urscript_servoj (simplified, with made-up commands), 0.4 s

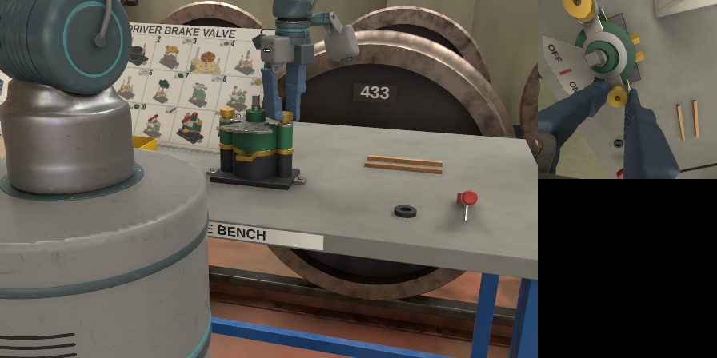R joints 33 30 111 1 38 106, 459 -272 985, 1 0 -100, 66 -75 0, 29. Torso joints 247. Camera -670 -273 1251, 94 3 -33, 4 -100 1
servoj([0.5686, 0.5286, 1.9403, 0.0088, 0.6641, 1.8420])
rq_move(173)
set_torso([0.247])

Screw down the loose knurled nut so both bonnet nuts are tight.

servoj([0.5687, 0.5289, 1.9376, 0.0077, 0.6679, 1.8649])
rq_move(131)
